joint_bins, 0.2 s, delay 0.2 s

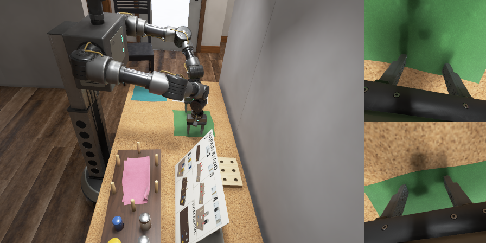R joints 82 6 -118 68 -61 3 58, 568 -106 19, 0 0 -100, -99 -11 0, 68. L joints 85 5 -124 76 -56 3 80, 545 97 19, 1 0 -100, -99 -12 -1, 68. Torso joints 796. Base. Camera 494 -1096 934, 0 76 -65, 100 6 6

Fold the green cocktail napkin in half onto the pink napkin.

128 128 128 128 128 128 128 157 128 128 128 128 128 128 128 159 128 128 128 128
